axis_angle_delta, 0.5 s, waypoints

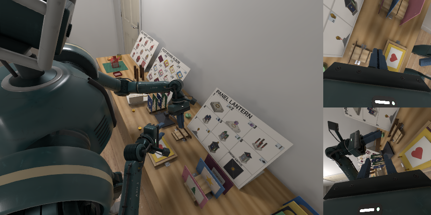R 358 76 183, 72 60 -35, -10 -40 -91, 38. L 481 107 138, 4 -48 -88, -95 -28 11, 2. Base. Camera 164 -336 714, 31 69 -66, 93 -35 7

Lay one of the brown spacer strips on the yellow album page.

right position: -0.3 3.9 0.6; rotation: -0.55 0.18 -0.82 8.9
left position: -1.6 1.6 1.7; rotation: -0.42 0.44 0.79 20.4; gripper: 0.0
base: 0.1 0.0 0.0
